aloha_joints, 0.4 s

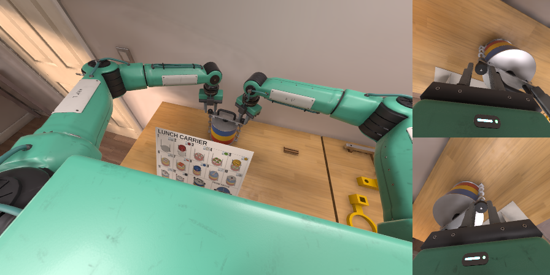R joints 84 22 -98 88 -96 79 -75, 610 -53 198, 0 0 -100, -61 -79 0, 27. L joints 82 29 -94 88 83 -81 69, 633 123 199, -1 0 -100, 16 -99 0, 37. Torso joints 842. Base. Camera 125 17 739, 52 13 -84, 25 -97 0
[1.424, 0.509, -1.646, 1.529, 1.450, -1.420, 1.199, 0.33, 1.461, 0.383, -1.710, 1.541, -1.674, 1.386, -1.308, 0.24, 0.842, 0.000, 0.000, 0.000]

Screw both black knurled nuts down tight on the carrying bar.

[1.424, 0.509, -1.646, 1.529, 1.450, -1.420, 1.198, 0.33, 1.438, 0.384, -1.678, 1.541, -1.695, 1.409, -0.499, 0.00, 0.842, 0.000, 0.000, 0.001]
